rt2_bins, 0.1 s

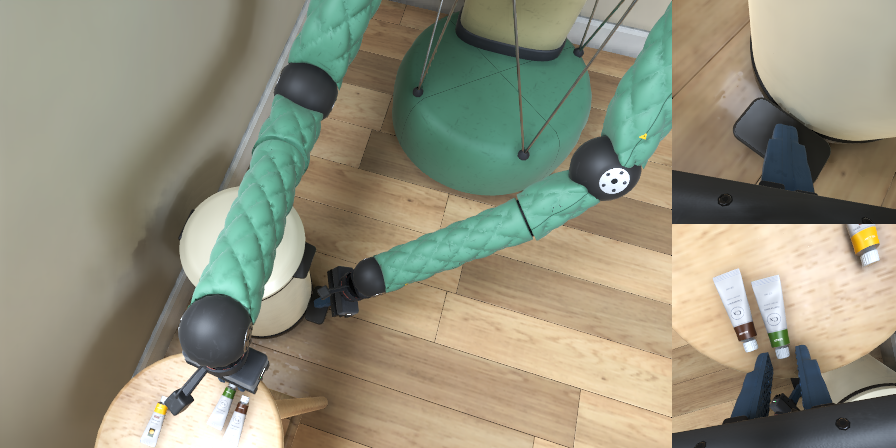R 956 -316 472, 17 -1 -99, -9 -100 0, 24. L 700 -273 60, 24 -54 -81, -91 -41 0, 0. Camera 1002 -130 1314, -38 -12 -92, -31 95 0

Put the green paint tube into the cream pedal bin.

0 128 128 127 127 128 128 200 128 128 128 128 128 128 255
